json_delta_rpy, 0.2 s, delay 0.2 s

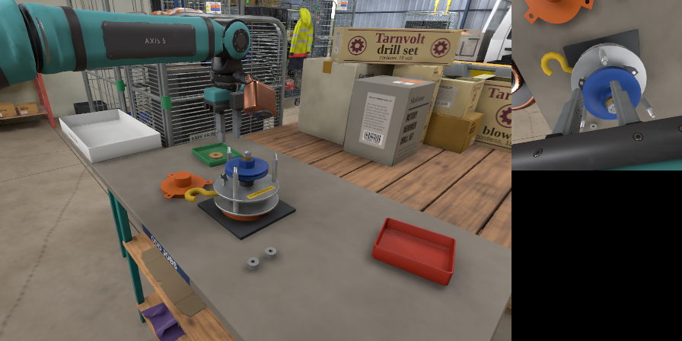R 696 56 206, 0 1 -100, 100 0 0, 36. Base. Camera 260 -521 454, 61 66 -43, 74 -67 2

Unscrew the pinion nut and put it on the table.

{"arm": {"position": {"x": 4.7, "y": -12.9, "z": -10.2}, "rotation": {"roll": 0.0, "pitch": 0.1, "yaw": -19.9}}}
